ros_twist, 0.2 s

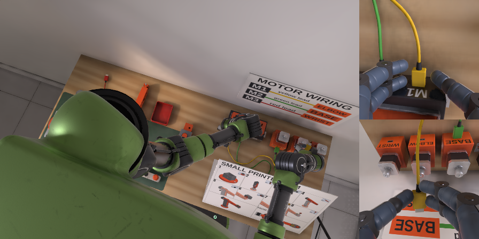R 541 -181 186, 54 4 -84, -29 95 -14, 10, tips 0 -15 144, 12 9 146, -12 14 147. L 451 85 35, 6 -12 -99, -25 96 -13, 29, tips 0 24 145, 12 -22 146, -12 -23 146. Base. Camera 83 68 1285, 21 18 -96, 63 -77 -1

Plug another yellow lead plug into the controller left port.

right_twist: {linear: {x: 0.068, y: -0.006, z: -0.089}, angular: {x: -0.02, y: 0.64, z: 0.05}}
right_gripper: {position: 0.000}
right_thumb: {thumb_x: 0.000, thumb_y: 0.000, thumb_z: 0.000}
right_index: {index_x: 0.000, index_y: 0.000, index_z: 0.000}
right_middle: {middle_x: 0.000, middle_y: 0.000, middle_z: 0.000}
left_twist: {linear: {x: -0.015, y: -0.007, z: 0.062}, angular: {x: 0.00, y: 0.00, z: 0.00}}
left_gripper: {position: 0.028}
left_thumb: {thumb_x: 0.000, thumb_y: 0.000, thumb_z: 0.000}
left_index: {index_x: 0.000, index_y: 0.000, index_z: 0.000}
left_middle: {middle_x: 0.000, middle_y: 0.000, middle_z: 0.000}
cmd_vel: {linear: {x: 0.000, y: 0.000}, angular: {z: 0.00}}
